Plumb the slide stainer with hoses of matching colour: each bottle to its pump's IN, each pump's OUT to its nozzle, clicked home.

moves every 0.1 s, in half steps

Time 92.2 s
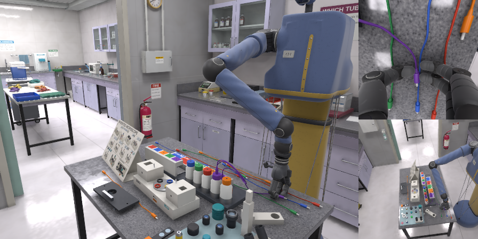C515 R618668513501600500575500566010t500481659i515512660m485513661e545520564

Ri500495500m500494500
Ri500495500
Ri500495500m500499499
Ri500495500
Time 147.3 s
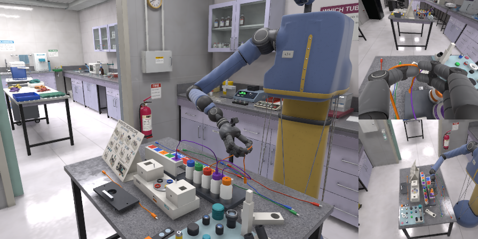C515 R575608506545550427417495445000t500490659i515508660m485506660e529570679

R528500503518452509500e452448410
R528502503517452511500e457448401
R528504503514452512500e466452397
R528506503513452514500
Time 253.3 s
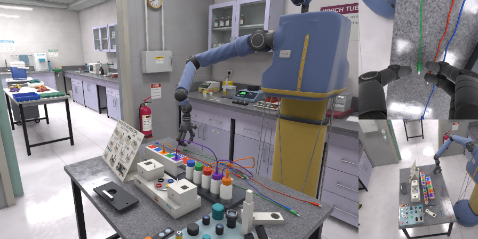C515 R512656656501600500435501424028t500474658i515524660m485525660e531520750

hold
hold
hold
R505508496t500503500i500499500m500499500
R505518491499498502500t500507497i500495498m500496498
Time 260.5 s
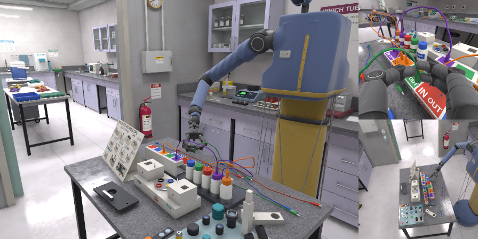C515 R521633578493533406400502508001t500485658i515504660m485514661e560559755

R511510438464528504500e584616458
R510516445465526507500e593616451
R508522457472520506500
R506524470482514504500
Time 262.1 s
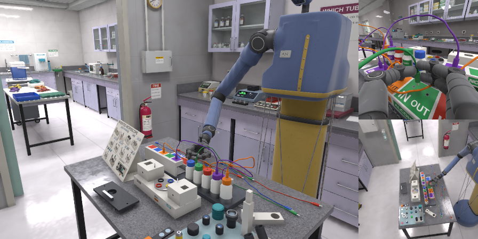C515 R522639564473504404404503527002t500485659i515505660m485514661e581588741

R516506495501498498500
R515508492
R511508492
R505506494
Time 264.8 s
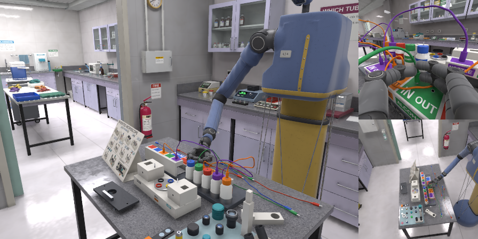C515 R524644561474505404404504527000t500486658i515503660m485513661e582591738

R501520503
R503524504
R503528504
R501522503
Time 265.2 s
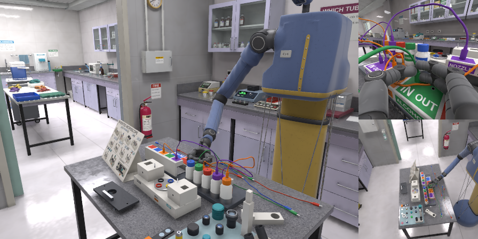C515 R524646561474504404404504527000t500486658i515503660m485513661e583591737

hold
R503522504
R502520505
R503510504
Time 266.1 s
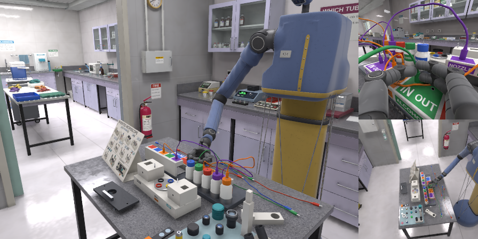C515 R524645561474505404404504527000t500486658i515503660m485512661e583591737

hold
R502500501t500509495i500496496m500492496
Rt500502498i500506499m500499498
R502498501t500496500i500513500m500504499
Rt500495500i500513500m500505499
R502498501t500495500i500511500m500505499
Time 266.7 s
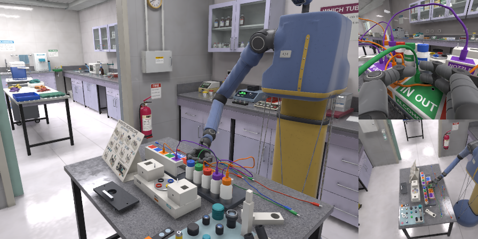C515 R524645561473505404404504527009t500483658i515513660m485515660e583591737

R504498502i500505500
R504496505t500499500i500501500m500503500
R506494510
R507490517t500501501m500501501e496488516
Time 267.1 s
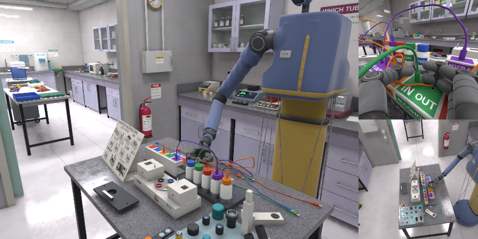C515 R525645562474505404404504527016t500480658i515518660m485519660e583591738

R507486522t500496500i500505500m500506500e496482521
R509480527500496500500t500494500i500507500m500507500e489474526
R512474529500488500500m500505500e475462532
R514466530497474501500e445444533
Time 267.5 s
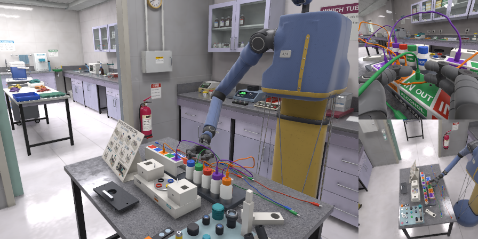C515 R526641568477506403403504523026t500475658i515523660m485525660e580585744

R514462530497462501500
R517460529499456502500
R522460527500454500500
R528464523500452500500
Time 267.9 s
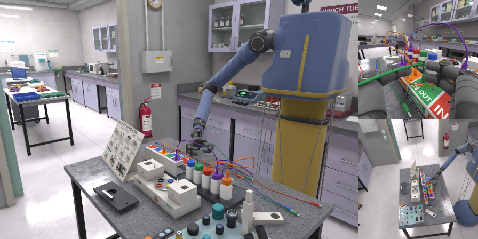C515 R531634574506505400400504494028t500474658i515525660m485525660e564569749

R530466520500450500500
R532470516504450502500
R533474515507452504500
R534480513509456505500
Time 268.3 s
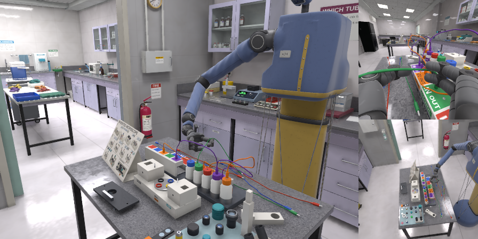C515 R538628578540507408408503461028t500474658i515525660m485525660e547557744

R536484509512458508500
R535486507513460509500
R533488506513462509500
R536492505512464511500
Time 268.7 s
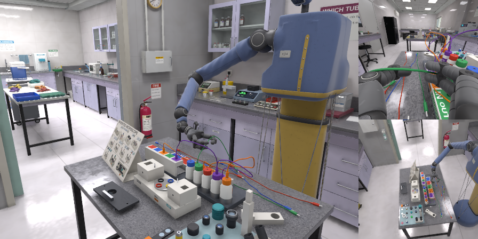C515 R545626581562517424422503437028t500474658i515525660m485525660e534549736

R537496503512464513500
R538498501512462513500
R538500499512462515500
R541502499511460517500
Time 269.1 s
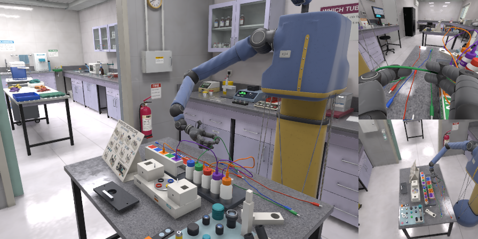C515 R553627582577529443440502420028t500474658i515525660m485525660e525546723

R547504497511458519500
R547506495510456521500m500499500
R550508494509454522500
R553512493509454522500
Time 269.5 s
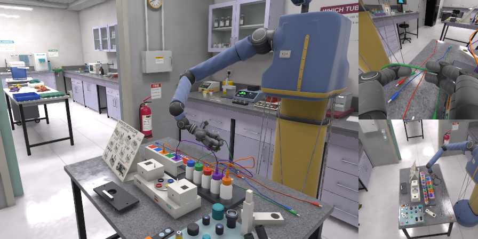C515 R562629582585544470466501406029t500474658i515525660m485526660e517546706

R554514491506454523500
R555516490503454524500i500499501m500498500
R553518489502454526500e471486384
R551520488501452525500e466464377
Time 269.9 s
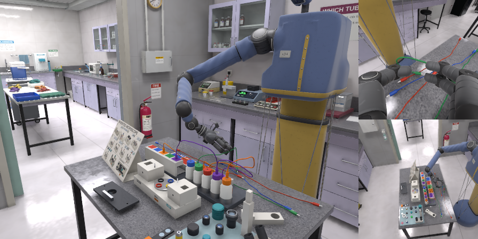C515 R573634581581558498497501400028t500474658i515525660m485524660e512546684

R548520486498452526500e469456376
R548522484495454527500e475454377
R548522486494454526500e480452376
R546522485492454525500m500501500e488450375
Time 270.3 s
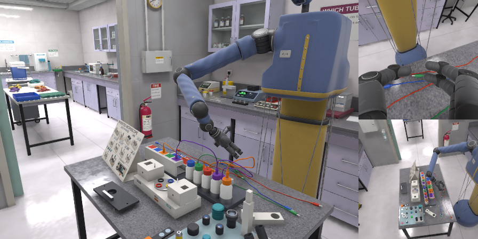C515 R582640579566572522531500405028t500474658i515524661m485524660e507536658

R546522485489454526500e493444373
R542522483487454525500e500442372
R540522482484452523500e509442372
R539522482482452522500e517446378
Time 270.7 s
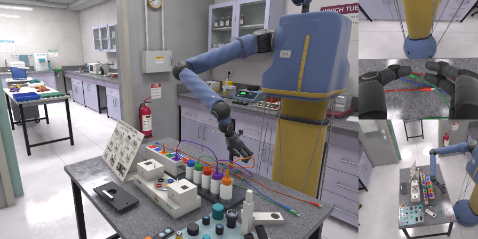C515 R590646575542585533562500421028t500474658i515524661m485525660e507524630

R534520481481452520500e522462395
R532518481479452519500
R528518481477452515500
R524516479475450514500
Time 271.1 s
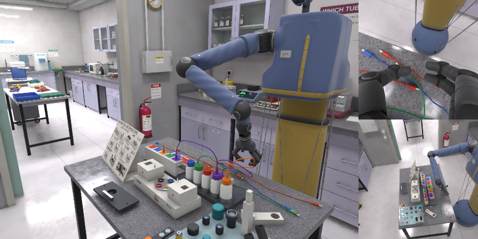C515 R595651571518594530586500448028t500474658i515524661m485525660e512520611

R520512479474450511500
R514510478473448509500e514492469
R509508478474448507500e503502495
R505504478473448504500e496512516
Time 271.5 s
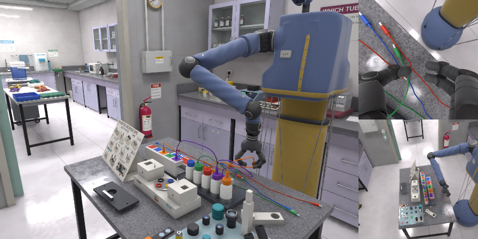C515 R598654566503599515599499486028t500474658i515524661m485525660e516519604

R497502479475446501500e486500527
R491500478479442498500
R489498477486442497500
R489502481494446499500
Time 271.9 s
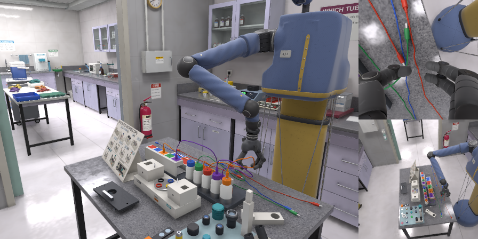C515 R596655560500600501596499528028t500474658i515524661m485525660e514518607

R490504484497456501500
R494506490498474499500
R497506496500488500500
hold
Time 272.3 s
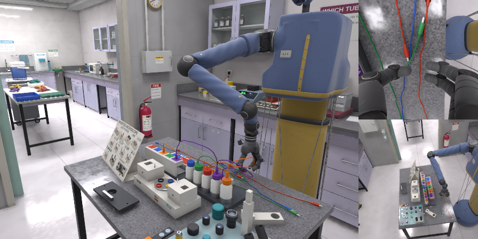C515 R594656558500600500587499549028t500474658i515524661m485525660e514517607

hold
hold
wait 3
R503500499
hold
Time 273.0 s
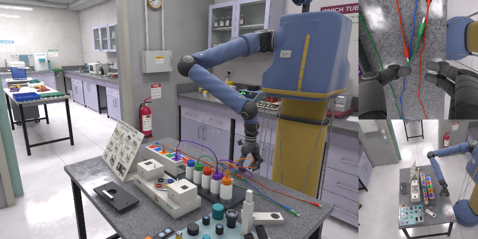C515 R594657558500600500587500549028t500474658i515524661m485525660e514517607

hold
hold
R495498513
R487498529e481492533
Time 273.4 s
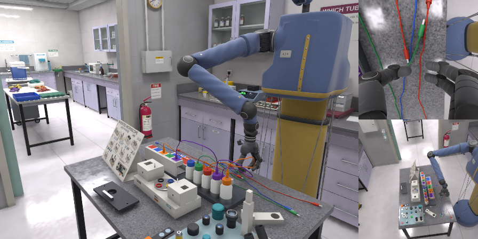C515 R593657560500600501587500549028t500474658i515524661m485525660e513518608

R481496542e477490545
R478496547e476492551
R475498550500500500500e475492557
R476498546e477490553
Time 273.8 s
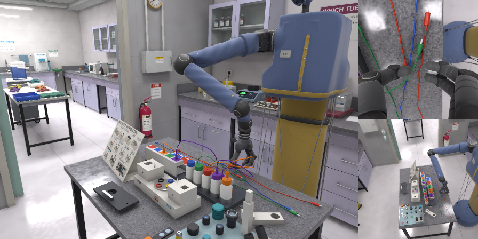C515 R587656570500600500587500549028t500474658i515524661m485525660e509516617

R482498536e484496545
R488498528e487500538
R496498516e493500523
Re496500512
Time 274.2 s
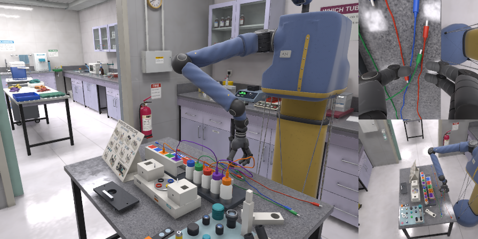C515 R585657575501600500587500549028t500474658i515524661m485525660e506515624

hold
hold
R503498499500480500500
R500498500500460500500
R500498500500446500500
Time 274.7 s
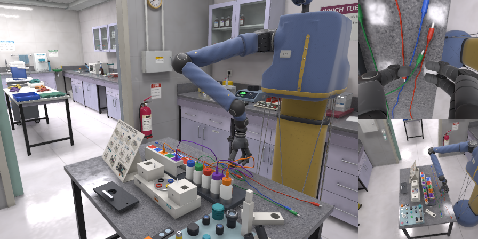C515 R584657575501600500576499565028t500474658i515524661m485525660e506514624

R503496499500438500500e498508513
R504496497499436502500
R502498501499436502500
R501498498500434500500
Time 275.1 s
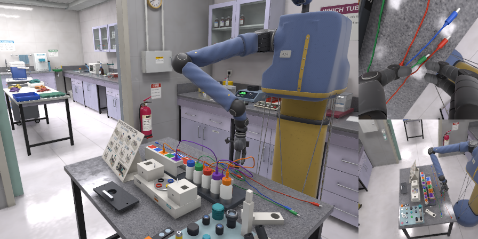C515 R584657575500600500536500593028t500474658i515524661m485525660e506514623

R501498498500434500500
R501498498500434500500e497502510
R503498499500434500500e494516524
R502498501500436500500
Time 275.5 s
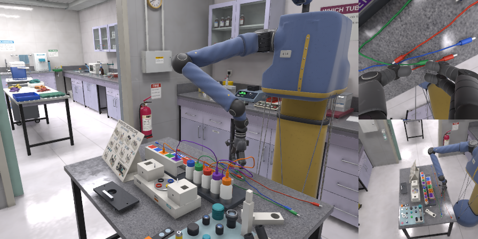C515 R584657574500600501487499599028t500474658i515524661m485525660e506514624

R502498501500436500500
R504496497498434499500
R502496496498434499500e499508515
R501498498499436502500
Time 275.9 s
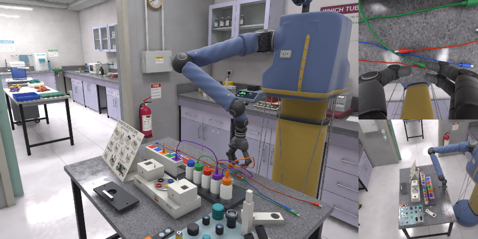C515 R584656574500600500442500581028t500474658i515524661m485525660e506514623

R501498503499436502500
R502498501500434500500
R501498498500434500500e497492501
R502498496500436500500e496516521
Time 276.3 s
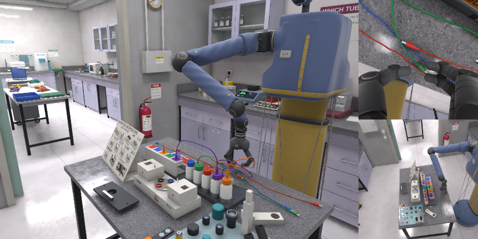C515 R584657574500600500410500544028t500474658i515524661m485525660e506512622

R503498499500438500500
R502498501500448500500
R503496499500460500500
R503496499500478500500
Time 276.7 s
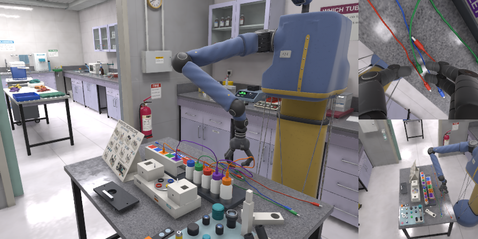C515 R584657574500600500400500510028t500474658i515524661m485525660e506513622

R503498499500492500500
hold
hold
R502506501
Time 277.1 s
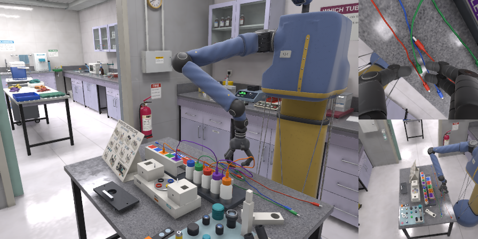C515 R584657574500600500400500508028t500474658i515524661m485525660e506513622

R503518504499502502500
R503526504
R502530501
R502532501
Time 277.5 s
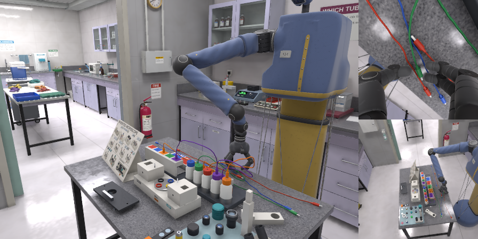C515 R584663574500600500400500509028t500474658i515524661m485525660e507517622

R504530502
R504524502
R502516501
R502508501
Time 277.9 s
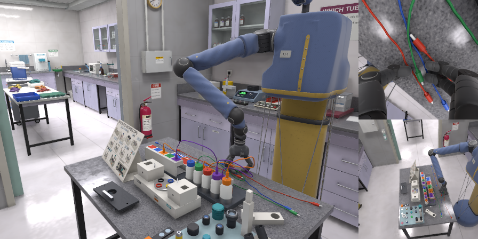C515 R584667574500600500400500509028t500474658i515524661m485525659e508521623

Rm500499501
hold
Rt500500502
hold
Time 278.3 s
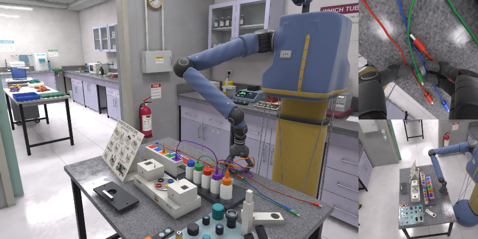C515 R584667574500600500400500509028t500474657i515524661m485525659e508521623

Rm500499502
R502504501t500500502
R502502501t500499502i500495500m500501502
Rt500499501i500494500m500501501
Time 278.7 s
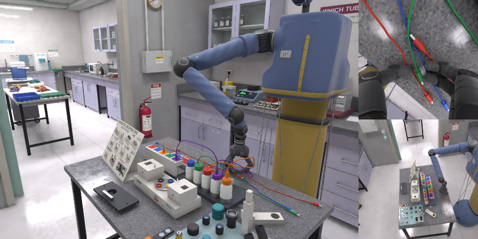C515 R584667574500600500400500509027t500474658i515522661m485525660e508520623

hold
Ri500494499
Ri500494500
hold
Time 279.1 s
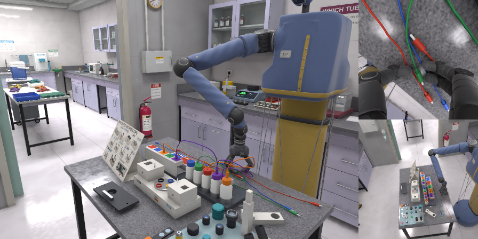C515 R584667574500600500400500509025t500474658i515517661m485525659e508521623

Ri500494500
Ri500494499
Ri500493499
Rt500499501i500493499
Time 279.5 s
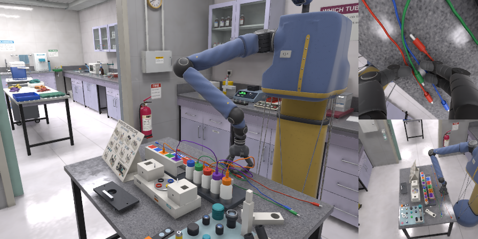C515 R584667574500600500400500509022t500474658i515512661m485525659e508521623

Ri500494499
Ri500494499
Ri500494499
Rt500502501i500499499m500500501
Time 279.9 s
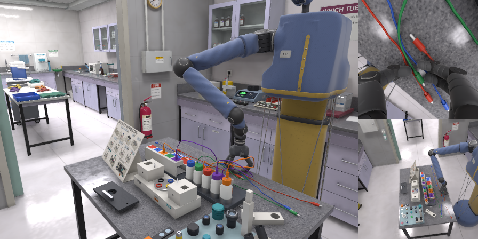C515 R584667574500600500400500509019t500474658i515507661m485525659e508521623

Rt500505500i500498498m500498500
Rt500506501i500496499m500496501
Rt500506501
Rt500505501m500496501
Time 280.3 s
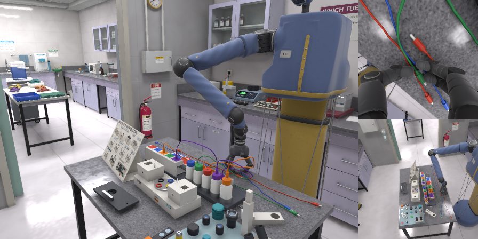C515 R584667574500600500400500509011t500480658i515504660m485522659e508521623

Rt500499501m500500501
Rt500502500i500497499m500499500
Rt500504498i500495497m500496499
R503502499t500507497i500494496m500495498
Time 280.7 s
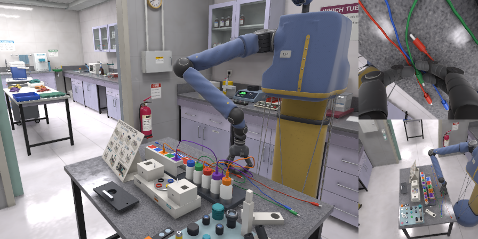C515 R584667574500600500400500509006t500482657i515501659m485520658e508521623

Rm500495499
Rt500505499
Rt500505499i500496498m500496500
R502496501
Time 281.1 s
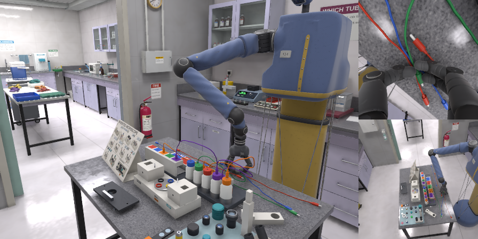C515 R584667574500600500400500509003t500484657i515501659m485519658e508521623

R502492501t500505498
R502486501t500506498m500495499
R503478499
R503474499
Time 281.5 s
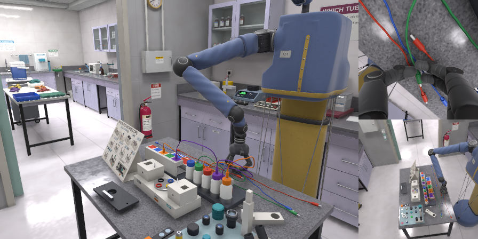C515 R584664574500600500400500509002t500485658i515502660m485516659e508519623

R503476499t500506497
R502480501t500504499i500497498m500498500
R504484502t500502499i500498498m500500501
hold
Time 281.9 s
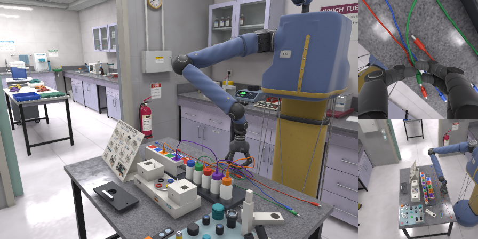C515 R584661574500600500400500509002t500485658i515502660m485517660e507517623

R503496499m500499500
Rt500502499i500498499
hold
R503496499
R503482499t500499500i500504500m500501500
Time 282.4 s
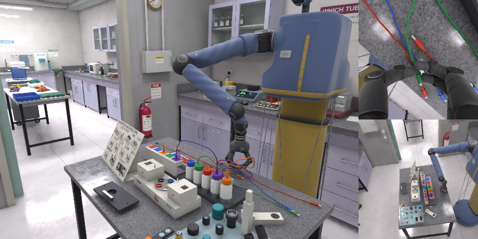C515 R584661574500600500400500509002t500485658i515502660m485517660e507516623

R504470500t500493500i500514500m500505500
R504476500t500489502i500521500m500507500
Rt500490501i500519500
hold
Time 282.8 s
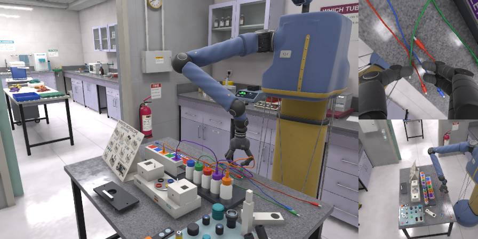C515 R584657574500600500400500509023t500476659i515519660m485523660e506514623

hold
hold
hold
hold
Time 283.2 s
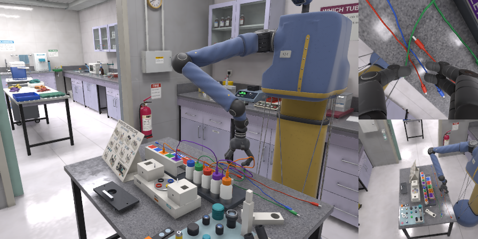C515 R584657574500600500400500509029t500474659i515525660m485524660e506514623

hold
hold
hold
hold
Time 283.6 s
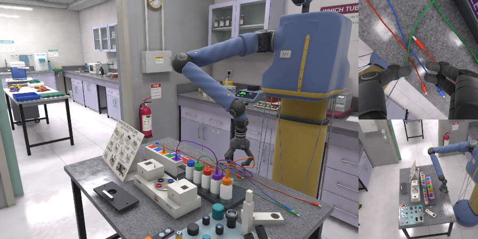C515 R584657574500600500400500509029t500474659i515525660m485524660e506514623

hold
R513496505500504500500
R527496509500506500500
R536498514500508500500
